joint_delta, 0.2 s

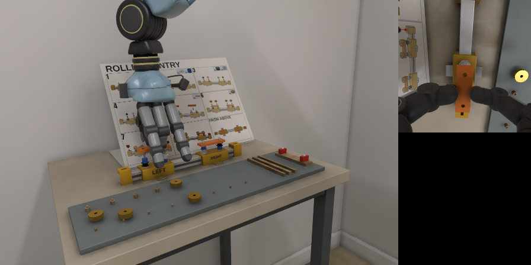R joints 36 65 23 64 -25 56 -141, 843 -355 73, 0 1 -100, -64 77 1, 14, tips 0 -21 158, 30 109 169, 0 17 160, -30 106 171. Torso joints 620. Camera 618 261 272, 18 -95 -26, -98 -17 -5

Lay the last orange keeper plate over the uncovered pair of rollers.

R500504499501499495501486t500502498i500504497m500496499r500500500
